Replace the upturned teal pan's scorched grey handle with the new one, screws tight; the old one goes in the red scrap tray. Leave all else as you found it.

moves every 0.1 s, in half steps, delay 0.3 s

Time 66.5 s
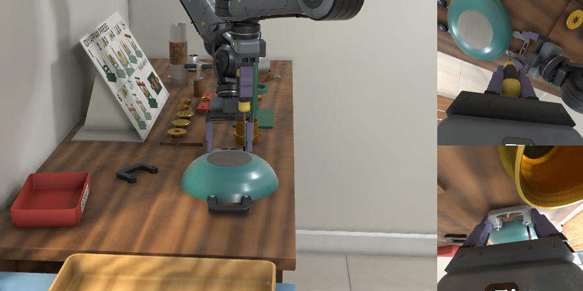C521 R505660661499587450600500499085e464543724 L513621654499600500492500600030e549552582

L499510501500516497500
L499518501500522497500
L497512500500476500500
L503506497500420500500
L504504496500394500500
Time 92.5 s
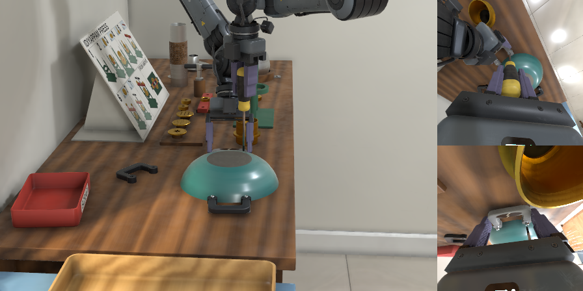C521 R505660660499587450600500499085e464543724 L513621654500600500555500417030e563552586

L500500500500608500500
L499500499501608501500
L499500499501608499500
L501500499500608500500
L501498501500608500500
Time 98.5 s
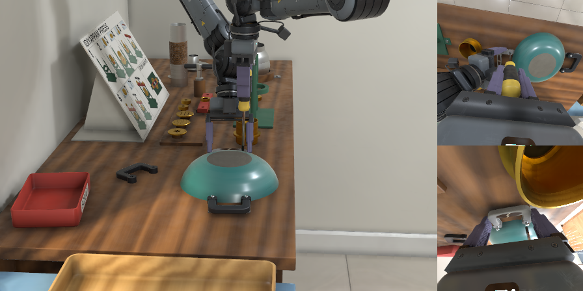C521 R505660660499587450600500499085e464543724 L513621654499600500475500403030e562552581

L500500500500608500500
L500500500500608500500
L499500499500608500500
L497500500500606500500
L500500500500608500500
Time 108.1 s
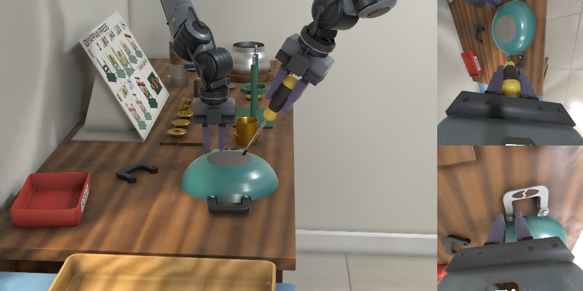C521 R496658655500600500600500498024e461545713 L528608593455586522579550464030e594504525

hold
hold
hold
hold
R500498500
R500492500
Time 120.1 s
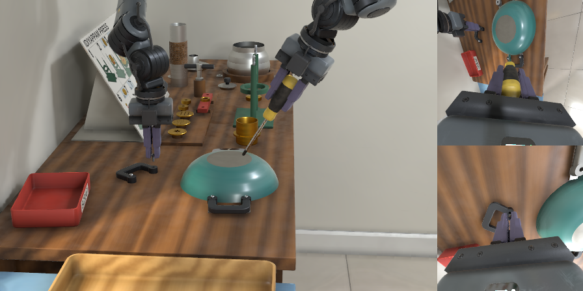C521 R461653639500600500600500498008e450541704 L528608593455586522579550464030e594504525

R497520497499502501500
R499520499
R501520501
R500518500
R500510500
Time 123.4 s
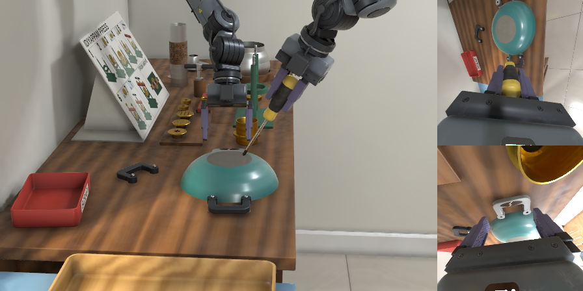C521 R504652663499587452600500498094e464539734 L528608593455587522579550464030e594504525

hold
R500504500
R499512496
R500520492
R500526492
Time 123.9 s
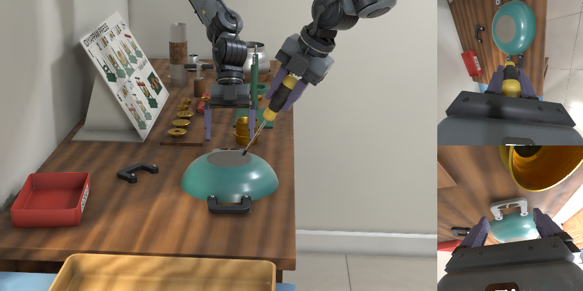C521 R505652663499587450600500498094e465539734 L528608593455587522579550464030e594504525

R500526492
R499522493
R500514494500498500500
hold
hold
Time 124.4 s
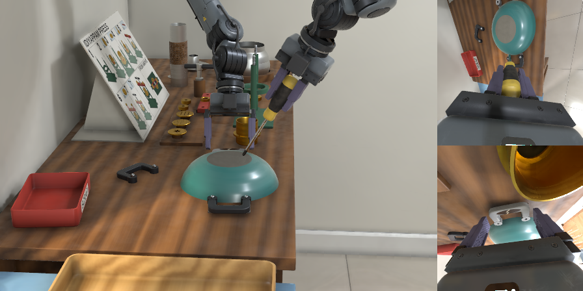C521 R505658661499587450600500498094e468542731 L528608593455587522579550464030e594504525

R499500501500500500460
R499500499500500500460
R499500499501500501460
R500500500
R500500500500500500460
R500500500500500500490
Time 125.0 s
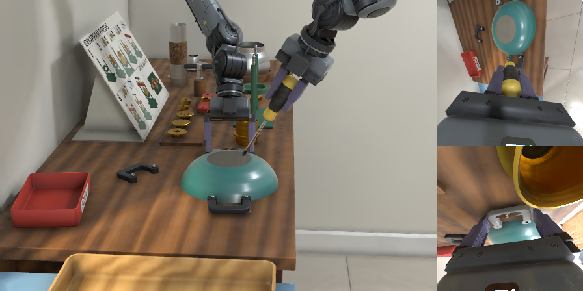C521 R505660661499587450600500498094e468543729 L528608593455587522579550464030e594504525

R500500500500500500490
R500500500500500500490
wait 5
R500492500
R500482500
R500468500
R499458499e477484516
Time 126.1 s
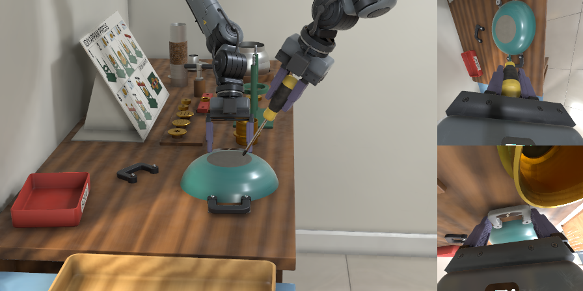C521 R505660660499587450600500498085e468543729 L528608593455587522579550464030e594504525

R486464494501506499500
R472474485503512497500
R453468476503520497500
R436458467504526499500
R422460464507532499500
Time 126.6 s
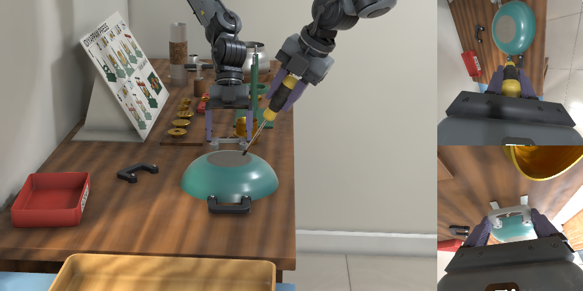C521 R504651660498587451600500497085e464539733 L528608593455586522579550464030e594504525

R418466460506534497500e475490497
R415478457504536499500e479496487
R412490457504536499500e488504481
R416498458504536499500e493508479
R419500461503534500500e496510476
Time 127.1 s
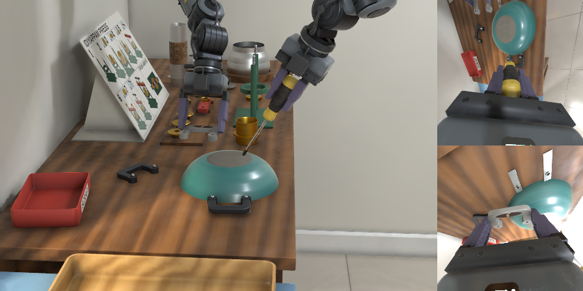C521 R486642651488589457596499471085e458535735 L528608593455586522579550464030e594504525

R419500461501534501500e501512472
R415500460501536501500e502514468
R415500460501536501500e502516465
R418500460500534503500e504518463
R418502460498534504500e505518456
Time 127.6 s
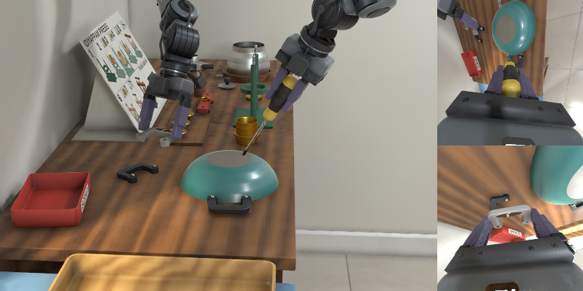C521 R462641640475591466580500440085e456537729 L528608593455587522579550464030e594504525

R415504460498536504500e507518449
R413510458497536506500e507518438
R416518458497536506500e507518429
R422520461497534506500e508516427
R429518466497530506500e506510428
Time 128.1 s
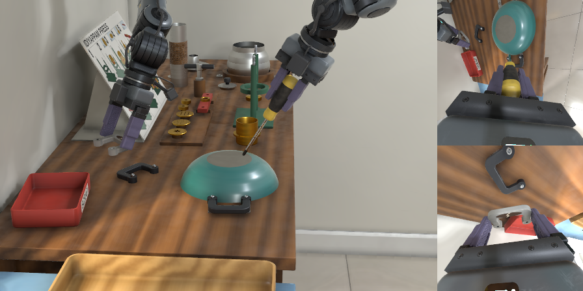C521 R438641629463590476555501417085e457542717 L528608593455587522579550464030e594504525

R445514475497522506500
R464510482497516503500
R482506492499508501500
hold
hold
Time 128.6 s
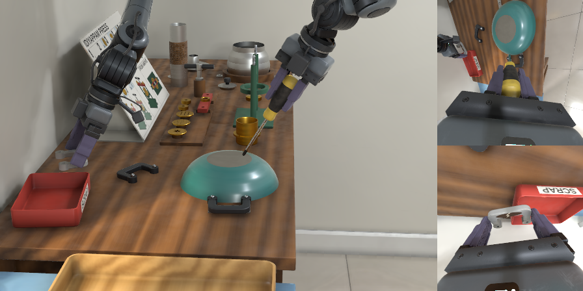C521 R418646619453587486529500404085e459546698 L528608593455587522579550464030e594504525

hold
B500501500
B506508500
B515519500
B524529500
B527533500
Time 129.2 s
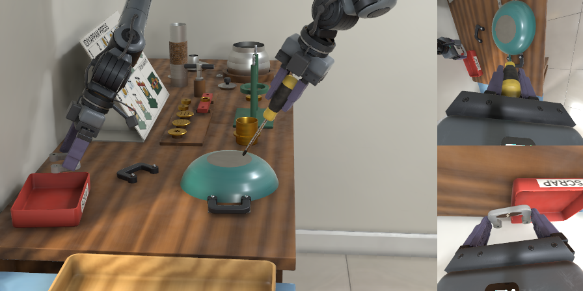C521 R416647618452587487525500403085e460546695 L528608593455586522579550464030e594504524

B524529500
B514518500
hold
hold
hold
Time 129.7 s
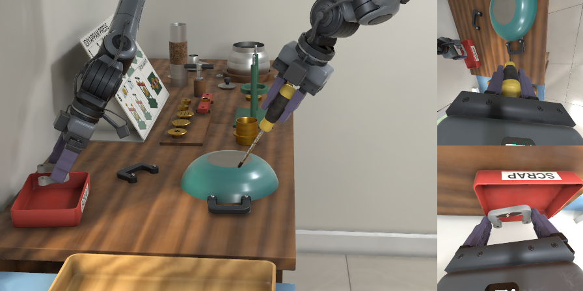C521 R413647599452587487525500403085e457546677 L525607575455587522579550464030e591504506

R500498497
hold
hold
hold
hold
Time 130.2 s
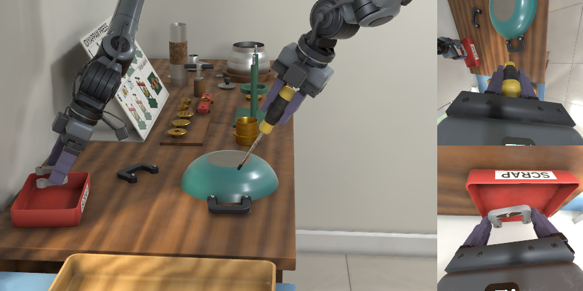C521 R413647598452587487525500403085e457546676 L525608574455587522579550464030e591504505

R500510497
R500522494
R500534492
R500542492
R500542492500498500500
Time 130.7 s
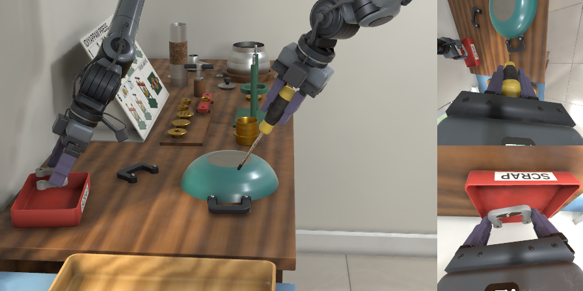C521 R413649598452587488525500403085e457546675 L525608574455587522579550464030e591504505

R502534493
R500522497
R500514500
R500506500
hold
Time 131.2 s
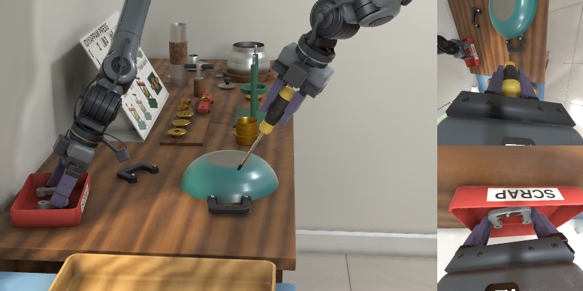C521 R413659596452587487526500403085e461546662 L525608574455587522579550464030e591504505

hold
R501502501500500500510
hold
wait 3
R500500500
R500494500
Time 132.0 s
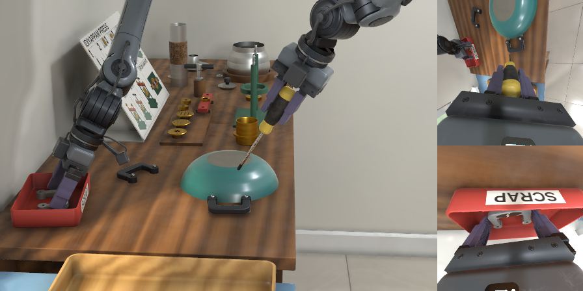C521 R413660596452587487526500403093e462546660 L525608574455586522579550464030e591504505

R500480500
R499462501
R499444501
R500448500500498500500e477496552
R504474502501492499500
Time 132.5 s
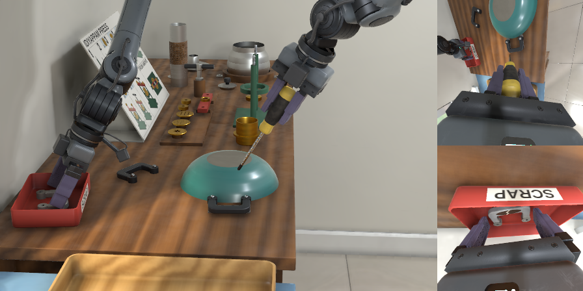C521 R413657596452587487526500403094e461546663 L525608574455587522579550464030e591504505

R510494504504484496500
R514498509507474493500
R517496512509468492500
R515494513509466492500
R517494512510464490500
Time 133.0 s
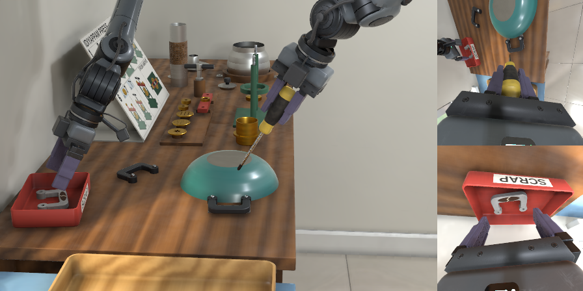C521 R415649597455588485535502406094e456545674 L525608574455587522579550464030e591504505

R518496510512464492500
R518496513509466492500
R518496513509466492500
R517498515507464493500
R518498510504462493500e476486512
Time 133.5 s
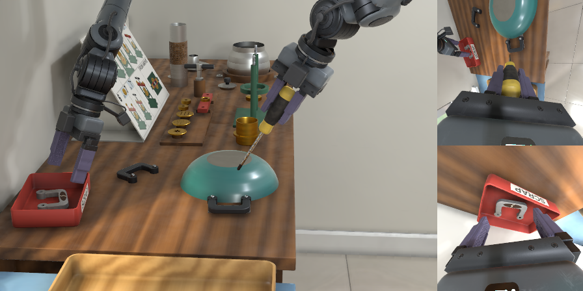C521 R419647600468593481564506423094e452543682 L525608574455586522579550464030e591504505

R519500512503464492500
R517500512503464492500
R518502513503462492500
R518502513503464494500
R517500515502464493500
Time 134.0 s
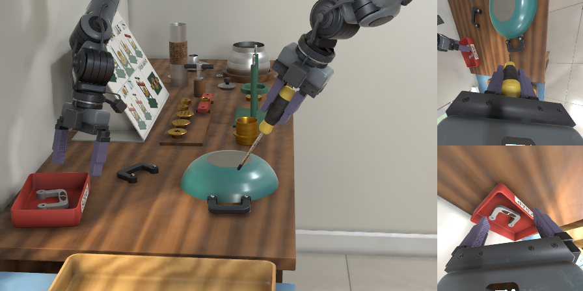C521 R424647604482596477587504450094e446540686 L525608574455586522579550464030e591504505

R519498512499462493500
R518498513497462494500
R518498513497464494500
R517496512497464494500
R519496512496464496500
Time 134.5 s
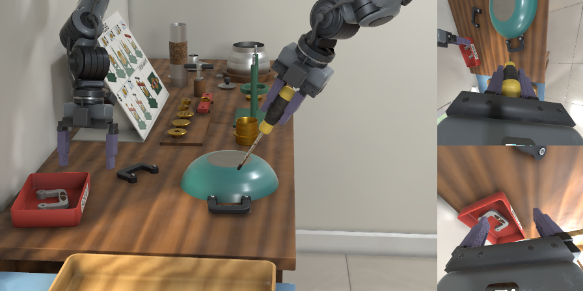C521 R429647607497596473599499484094e442537688 L525608574455586522579550464030e591504505

R518496513496464496500
R518498513494464494500
R517498512492464494500
R518496513490464496500e484486504
R518494513489464497500e484486504
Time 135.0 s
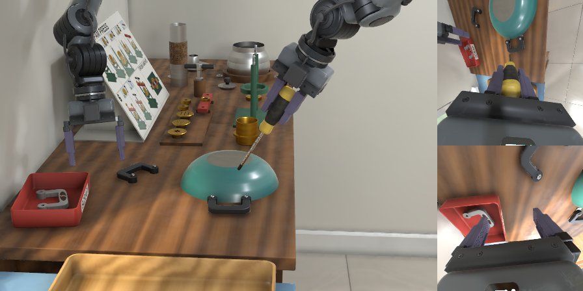C521 R434645611511595471598495519094e438534690 L525608574455586522579550464030e591504505

R518494513489466497500e487488504
R518496513487466495500
R518496513487464495500
R518496513489464497500
R517496512489468497500
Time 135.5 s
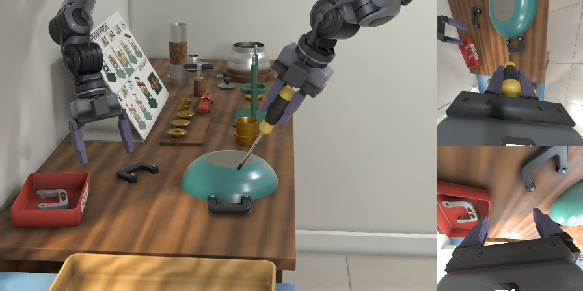C521 R440644614525591468585495552094e435530691 L525608574455586522579550464030e591504505

R514496512490472496500
R508496509494480497500
R507498504496488498500
R504500502
hold
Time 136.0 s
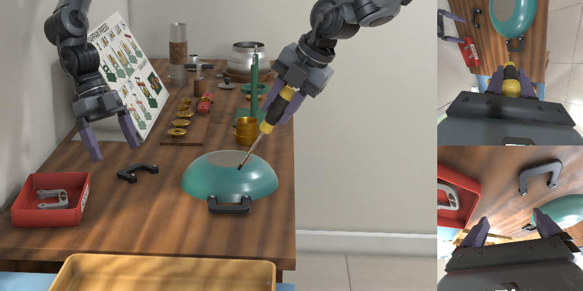C521 R444643618537587468566499575094e432528690 L525608574455586522579550464030e591504505

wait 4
R499500499
hold
hold
hold
B497496500
B489487500
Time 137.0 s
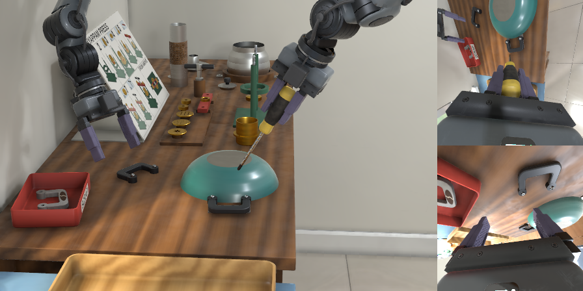C521 R444643618539586468563500577094e432528689 L525608574455587522579550464030e591504505

B480475501
B474468501
B474469500
B480477500
R500500494 B490489501
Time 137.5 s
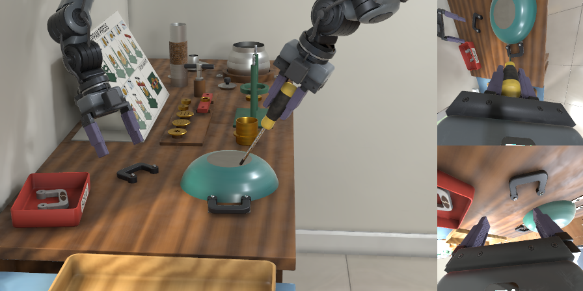C521 R446643627539586468563500578094e433528696 L526608583455587522579550464030e592504512

hold
hold
hold
hold
hold
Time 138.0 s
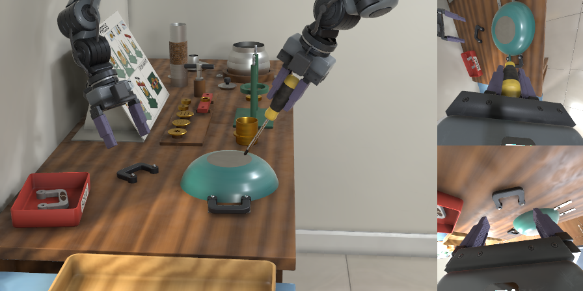C521 R448643638539586468563500578094e435528709 L528608594455587522579550464030e595504525

hold
R500512500
R503526500
R507540499
R507552499501498501500
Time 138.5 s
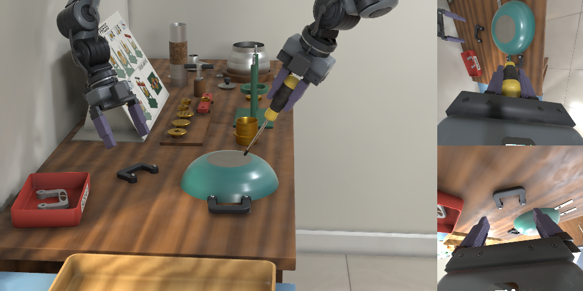C521 R448643638539586468563500578094e435528709 L528608593455587522579550464030e595504525

R506546497
R506534495
R507530496
R509530495
R506522495
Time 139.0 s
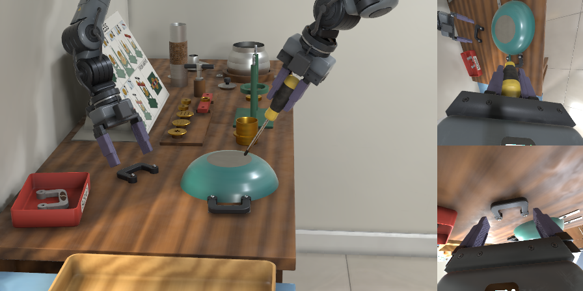C521 R449655637539587469562500578094e440533700 L528608593455587522579550464030e595504525

R503514497
hold
hold
R499500499500500500460
R499500499500500500460
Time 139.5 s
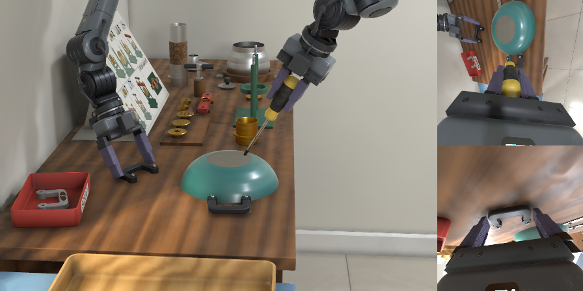C521 R451661636539587469562500578094e444537693 L528608593455587522579550464030e595504525

R501500499500500500460
hold
R499500501500500500460
R500500500500500500490
R500500500500500500490
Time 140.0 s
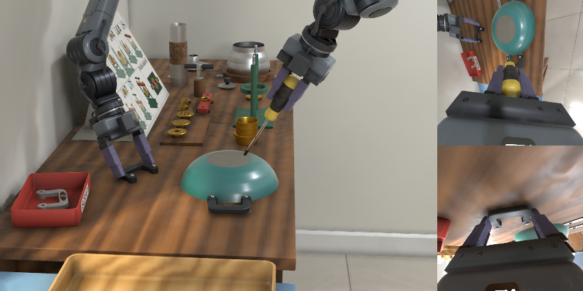C521 R451661636539587469562500578085e444537693 L528608593455587522579550464030e595504525

R500500500500500500490
hold
hold
hold
hold
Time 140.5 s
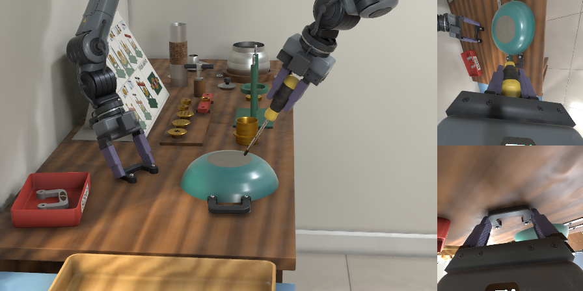C521 R451661636539587469562500578085e444537693 L528608593455587522579550464030e595504525

hold
R500488500 L492498515499498496500
R501478501 L484496532499498493500
R505474506500504500500 L473494547496496490500
R515472508500508500500 L470494556493494487500
R532460514503514500500 L470494561495494486500
R543450520503520500500 L469492560496496487500
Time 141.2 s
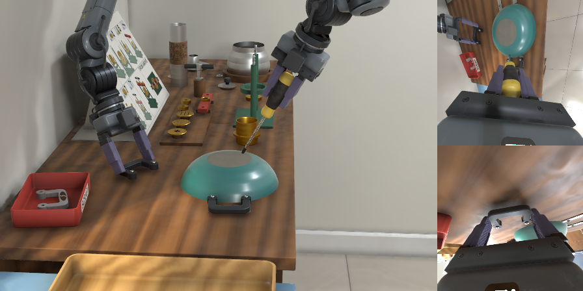C521 R451658636539587469563500578085e443536696 L526607598458588520581547465030e594507526

R553456524501526501500 L469492557496496487500
R561470527501530501500 L469492560495494486500e460568551
R566486529501530501500 L468492563495494486500e452568557
R567496530500532503500 L466492563495494486500
R571500532500534503500 L468494563495496486500
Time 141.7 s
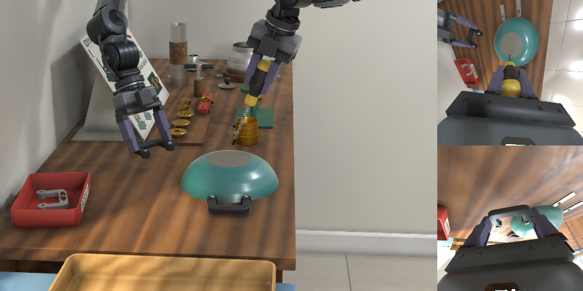C521 R462647641531588464576499565085e442533717 L517605614469594514588534467030e588525537

R575500533500536500500e547504552 L468492563495496486500
R573500533497536500500e547504544 L467492561495494486500
R568500532497534500500 L467492561495494486500
R568502532497532500500 L470492561496494487500
R570506530497532500500 L469490557496494487500
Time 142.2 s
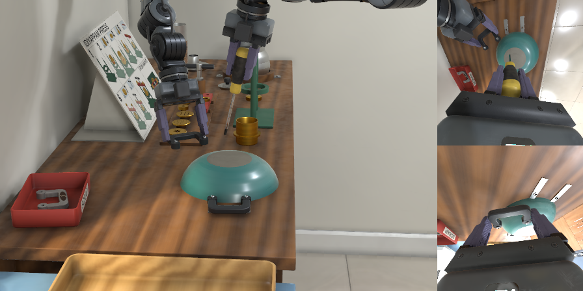C521 R481646650517589457593500537085e454533734 L508603632482598507593520470030e573542554

R566512529497532500500 L469490557495496486500
R559516527497528500500 L470492559495496486500
R545514521497522500500 L473492550496496490500
R528508512497514500500 L481494538496496493500
R513504505 L490498518
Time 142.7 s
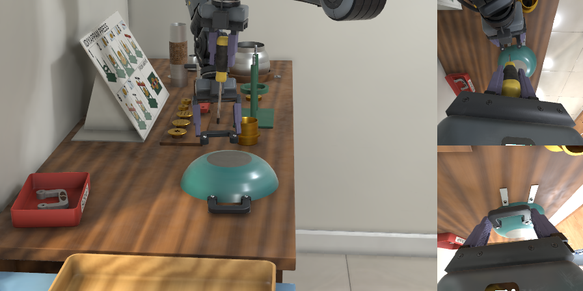C521 R500648658504587452600500507085e469535743 L500601648495600502597505474030e559551575

L497498506
hold
hold
hold
hold
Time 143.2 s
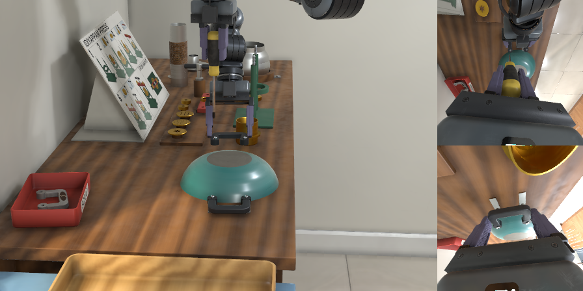C521 R505649661499587450600500499085e477537744 L496600655500600500597500477030e551552585

L499500499
R500500497
L499500499
hold
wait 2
R500512500 L500514500
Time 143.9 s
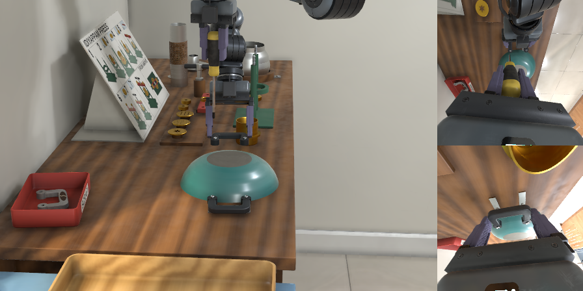C521 R505649660500587450600500499085e477537743 L496600655500600500597500477030e551552585

R499524501500502500500 L500530500
R500532500 L501542501501500499500
R501534501 L501548501
R500530500 L501552501
R499524501 L500552500
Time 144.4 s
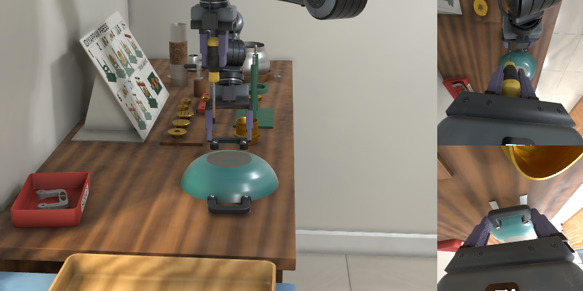C521 R505653660499587450600500498085e478538742 L496605655500600500597500477030e553552586

R500516500 L500544500
R500510500 L500534500
L500518500
R500502500
hold
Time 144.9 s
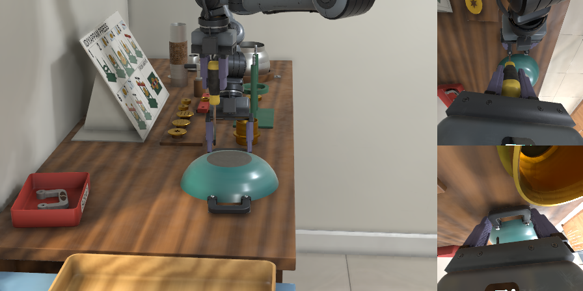C521 R505660660499587450600500498085e480541738 L496618655501600500597500477030e557553590

hold
L501506501
L500512503500496500500
L500512503500484500500
L499512501501480501500
L501508499500522500500
